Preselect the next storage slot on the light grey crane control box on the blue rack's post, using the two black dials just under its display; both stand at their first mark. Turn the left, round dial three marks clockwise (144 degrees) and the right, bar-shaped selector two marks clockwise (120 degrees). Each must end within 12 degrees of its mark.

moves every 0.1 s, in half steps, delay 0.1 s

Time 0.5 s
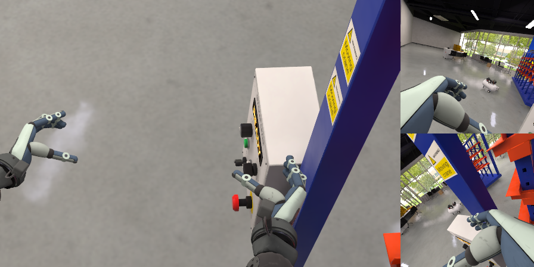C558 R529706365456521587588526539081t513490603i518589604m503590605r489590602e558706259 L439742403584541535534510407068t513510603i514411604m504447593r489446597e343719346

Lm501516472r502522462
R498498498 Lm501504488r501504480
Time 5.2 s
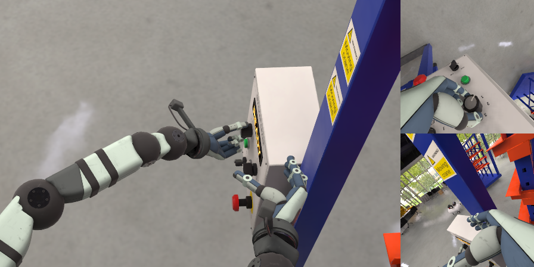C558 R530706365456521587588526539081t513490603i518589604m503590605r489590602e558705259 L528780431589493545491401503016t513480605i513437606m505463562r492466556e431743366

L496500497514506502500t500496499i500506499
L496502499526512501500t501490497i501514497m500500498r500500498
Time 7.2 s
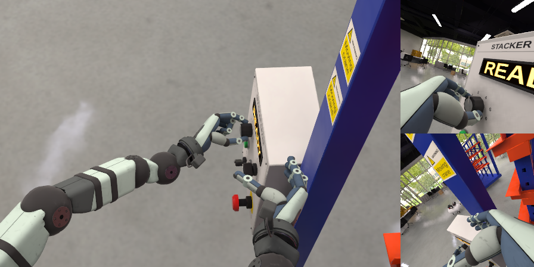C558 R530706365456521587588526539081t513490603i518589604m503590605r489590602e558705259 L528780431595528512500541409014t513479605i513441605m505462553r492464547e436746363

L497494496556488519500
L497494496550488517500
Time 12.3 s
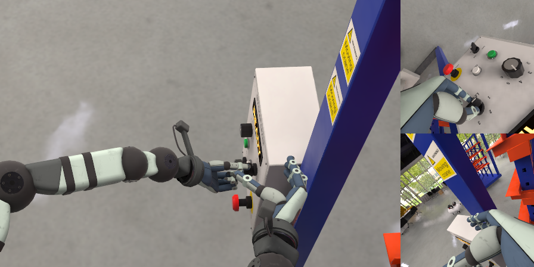C558 R530706365456521587588526539081t513490603i518589604m503590605r489590602e558705259 L528780407599496516496400500001t513469605i513449606m505463562r492466555e420733370

Lt501492497i502511497m500500499
L496498497502502500500t502484493i504519492m500500497r500500498
L498500500514506500500t503478489i505525488
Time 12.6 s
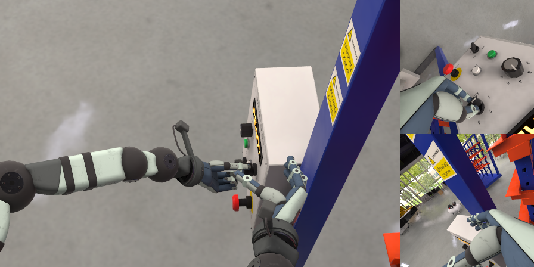C558 R530706365456521587588526539081t513490603i518589604m503590605r489590602e558706259 L529780406599496515496400499000t513468604i516451606m505463561r492466555e420733370

L496498501528508502500m500500497r500500497
L495498505542514503500t502478490m500500497
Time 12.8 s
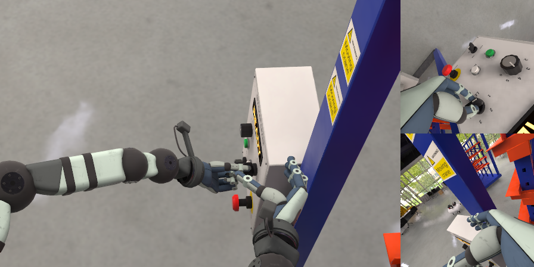C558 R530706365456520587588526539081t513490603i518589604m503590605r489590602e558706259 L529780406599495512496401489000t512468604i515452605m505463559r492466553e420733369

L496498501552520505500t504478490r500500498
L494496501560520506500t505477490i504522490m500500497r500500498
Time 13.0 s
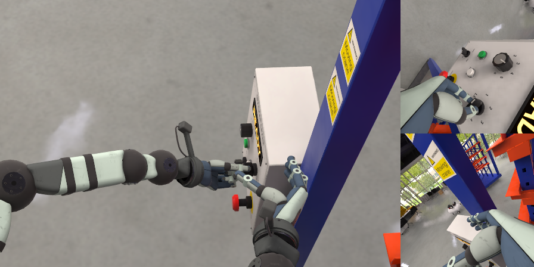C558 R530706365456521587588526539081t513490603i518589604m503590605r489590602e558705259 L529780407600496504497404471000t512469604i513452605m505463558r492466552e420731369

L496496501563518508500
L496496501565516511500m500500498r500500498
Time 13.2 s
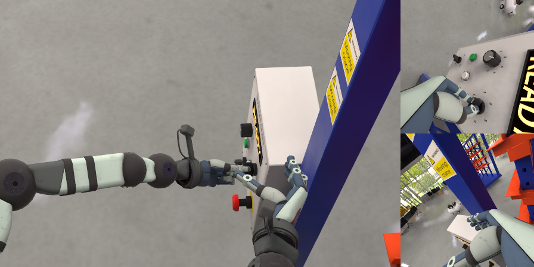C558 R530706365456521587588526539081t513490603i518589604m503590605r489590602e558705259 L529780407600499496497414449000t513468604i513452605m505463556r492466551e421730368

L496496501565514511500m500500498r500500498
L496494501565510511500
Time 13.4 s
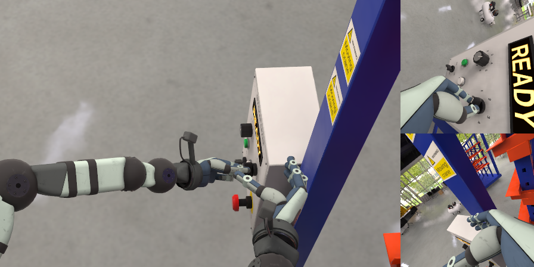C558 R530706365456520587588526539081t513490603i518589604m503590605r489590602e558705259 L529780407599506491498429429000t514468604i513452605m505463555r492466549e423728367

L496494501565506509500i505523489m500500498r500499498
L494494501566506507500
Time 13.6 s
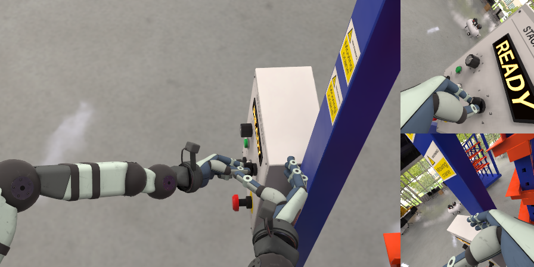C558 R530706365456521587588526539081t513490603i518589604m503590605r489590602e558705259 L529780407599512491498449414000t514469604i513452605m505463554r492466548e425726366

L494496499566504505500
L494496499566504507500
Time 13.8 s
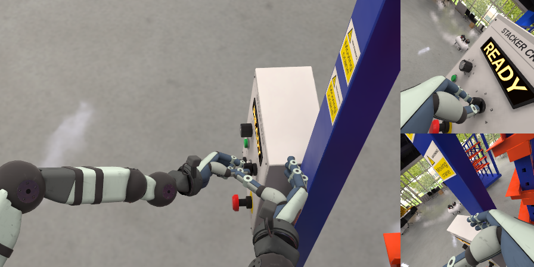C558 R530706365456521587588526539081t513490603i518589604m503590605r489590602e558705259 L529780406598517493498472404000t515469604i513452605m506463553r492465548e427726365

L494494499565504509500t501477489m500499499r500499499
L496492499565502513500
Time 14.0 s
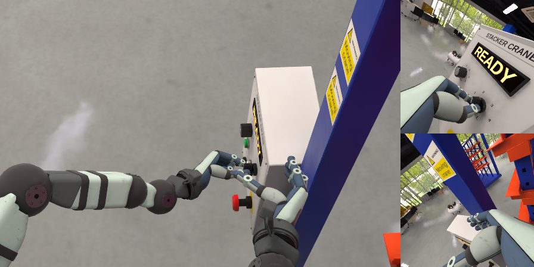C558 R530706365456521587588526539081t513490603i518589604m503590605r489590602e558705259 L529780406597522496497497400000t516469604i513452605m506463553r492465547e430726363

L496492499565500515500
L494492497560500516500
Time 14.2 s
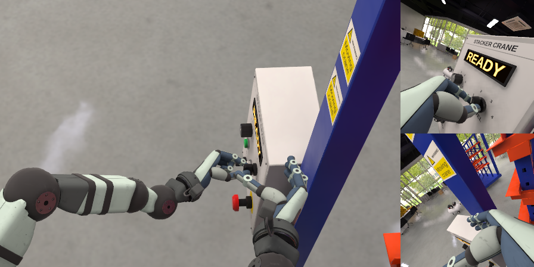C558 R530706365456521587588526539081t513490603i518589604m503590605r489590602e558705259 L529780406596528502496521402000t516469604i513452605m506462553r492464547e434725361

L496492497552498515500
L496494497541498511500t498477489r500499500e517508490
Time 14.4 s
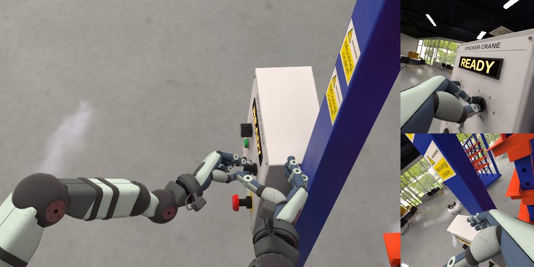C558 R530706365456521587588526539081t513490603i518589604m503590605r489590602e558705259 L529780406594533509495540408000t516469604i513453605m506462553r492464547e438725358

L494494499529498508500
L494496499514498504500
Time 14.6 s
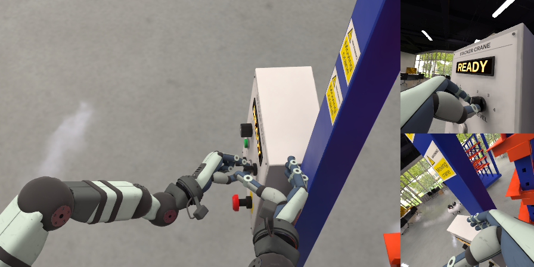C558 R530706365456521587588526539081t513490603i518589604m503590605r489590602e558705259 L529780406593535514494550414000t516470604i513453605m506462553r492464547e439726358

L494496499504498501500
hold
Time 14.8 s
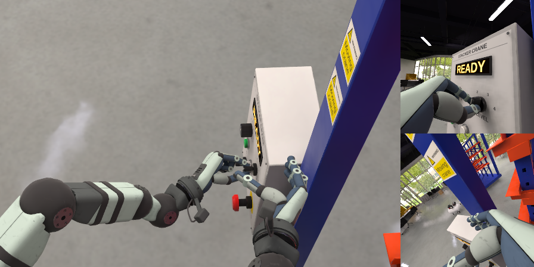C558 R530706365456521587588526539081t513490603i518589604m503590605r489590602e558705259 L529780406592535515494552415000t515470604i513453605m506462553r492463547e439726357

hold
hold
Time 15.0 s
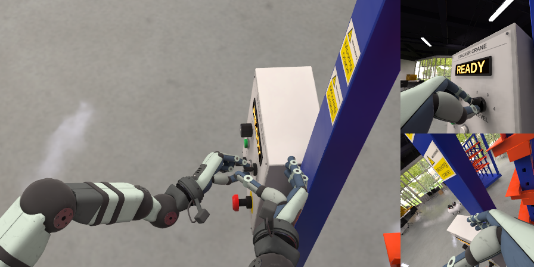C558 R530706365456521587588526539081t513490603i518589604m503590605r489590602e558705259 L529779406592535515494552415000t514470604i514453605m506462553r492463547e440726357

hold
hold
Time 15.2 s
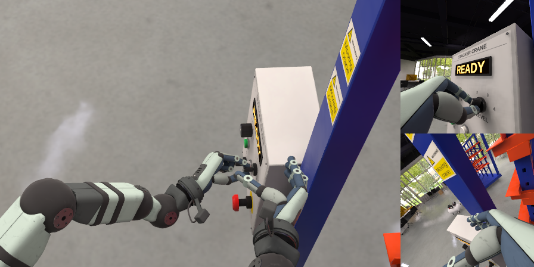C558 R530706365456521587588526539081t513490603i518589604m503590605r489590602e558705259 L529779406592535515494552415000t513470605i514453605m506462553r492463547e440726357

hold
Lt500485495i503513495
L490498501t500497499i500502499
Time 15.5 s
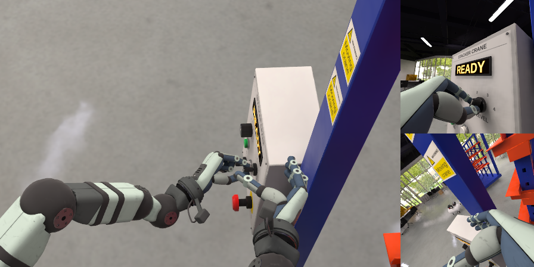C558 R530706365456521587588526539081t513490603i518589604m503590605r489590602e558705259 L529779406592535515494552415000t513470605i514453605m506462553r492463547e440726357

L486498500t500501500i500499500
L482498500
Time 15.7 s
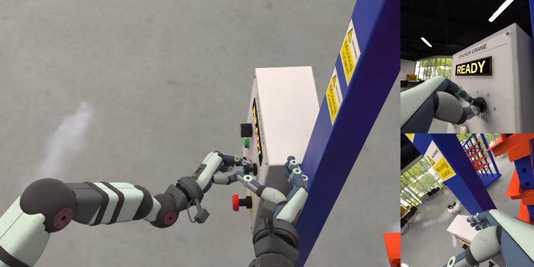C558 R530706365456521587588526539081t513490603i518589604m503590605r489590602e558705259 L529779406592535515494552415002t514472605i514453605m506462553r492463547e439725357

L476498499i499499500
L468500498t500499499
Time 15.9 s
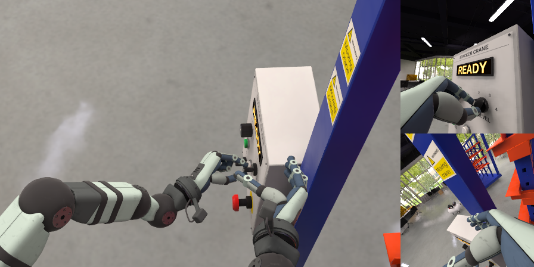C558 R530706365456521587588526539081t513490603i518589604m503590605r489590602e558705259 L527779406592535515494552415003t514473605i514452605m506462553r492463547e438724357

L460500497t500503500i499496500
L452500496t499507500i499492500m500499503r500501504
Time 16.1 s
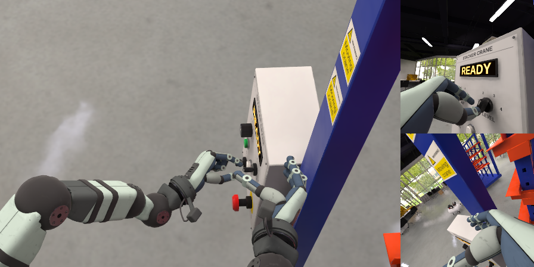C558 R529706365456521587588526539081t513490603i518589604m503590605r489590602e558705259 L523779406592535515494552415002t514472604i513452605m506462553r492463547e437722358

L438498494t499509500i499489500m500501506
L426498494t500510500i500487500m500502507r500501504
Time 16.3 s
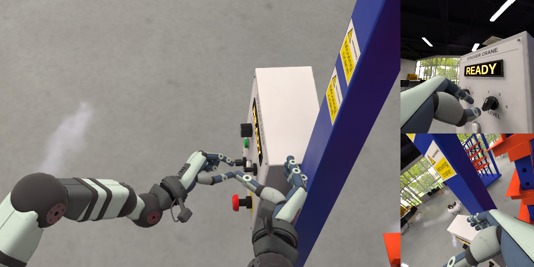C558 R530706365456521587588526539081t513490603i518589604m503590605r489590602e558705259 L518779406592535515494552415009t513476605i513447605m506462554r492464548e436719357

L420498496t500511500i500487500m500501504r500501504e488484500
L422498496t500512500i500488500r500501504e483494510
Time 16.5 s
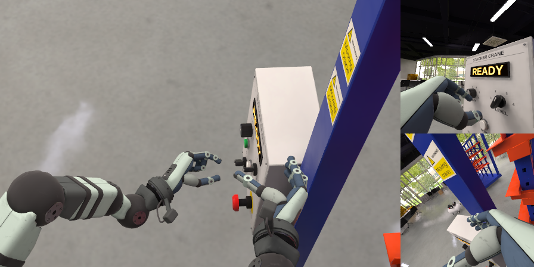C558 R530706365456521587588526539081t513490603i518589604m503590605r489590602e558706259 L509779405592535515494552415018t513482605i513439605m506463559r492465551e435717357

L436498498t500512500i500489500m500500503r500501504e482502514
L454498498t500512500i500489500e486508512
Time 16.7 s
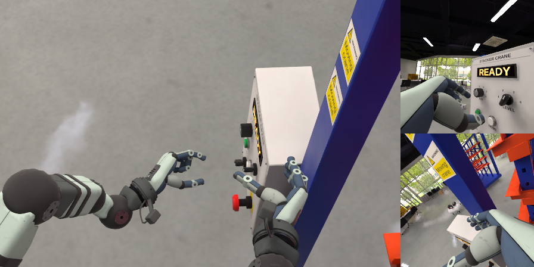C558 R530706365456520587588526539081t513490603i518589604m503590605r489590602e558705259 L501779405592536515494552415029t513489605i513432605m506463559r492465554e433717358

L476500497t500511500i500489500e491508509
L492498497
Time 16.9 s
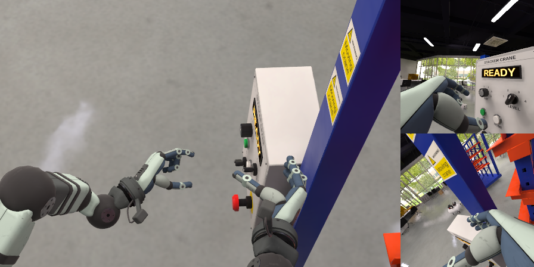C558 R529706365456521587588526539081t513490603i518589604m503590605r489590602e558706259 L497779405592536515494552415039t513496605i513425605m506463562r492466555e433717359

hold
hold
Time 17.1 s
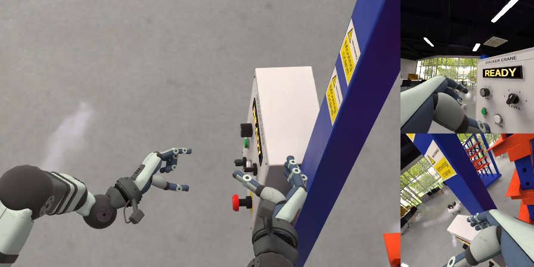C558 R530706365456521587588526539081t513490603i518589604m503590605r489590602e558706259 L497779405592536515494552415047t513501605i513420605m506463562r492466555e432717359

hold
hold
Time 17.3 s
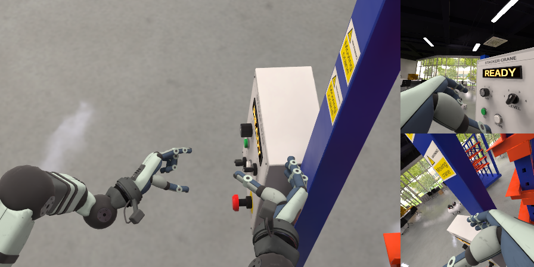C558 R530706365456521587588526539081t513490603i518589604m503590605r489590602e558706259 L497779405592535515494552415048t513502605i513419605m506463562r492466555e432717359

L498500498
hold
L496500497
hold
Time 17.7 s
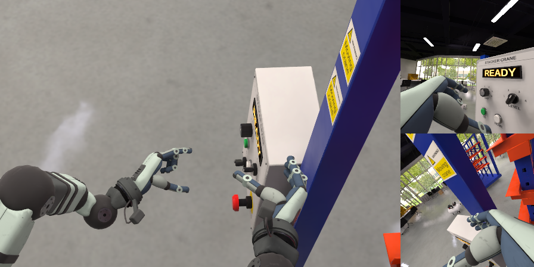C558 R530706365456521587588526539081t513490603i518589604m503590605r489590602e558705259 L497779405592535514494552415048t513502605i513419605m506463562r492466555e433718359

hold
hold
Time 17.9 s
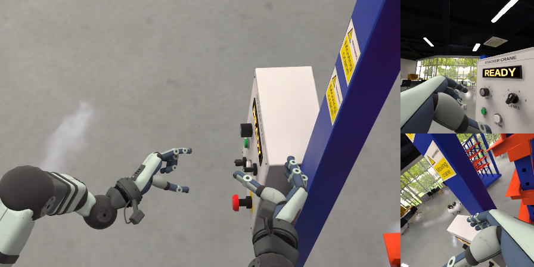C558 R530706365456521587588526539081t513490603i518589604m503590605r489590602e558706259 L497780405592535515494552415048t513502605i513419605m506463562r492466555e433718359

hold
hold
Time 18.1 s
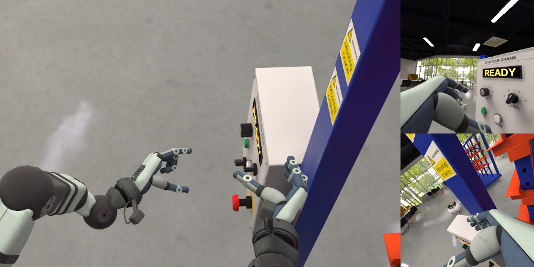C558 R530706365456521587588526539081t513490603i518589604m503590605r489590602e558706259 L497780405592535515494552415048t513502605i513419605m506463562r492466555e433718359

hold
hold
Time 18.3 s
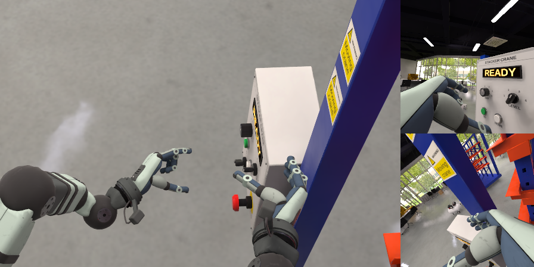C558 R530706365456521587588526539081t513490603i518589604m503590605r489590602e558706259 L497780405592535515494552415048t513502605i513419605m506463562r492466555e433718359

hold
hold
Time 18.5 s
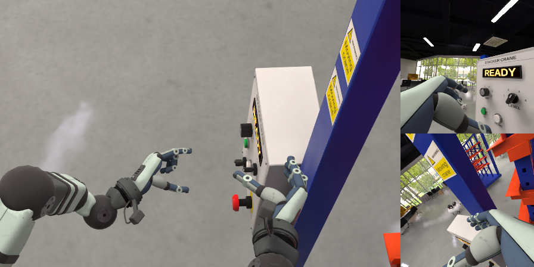C558 R530706365456521587588526539081t513490603i518589604m503590605r489590602e558706259 L497780405592535515494552415048t513502605i513419605m506463562r492466555e433718359

done
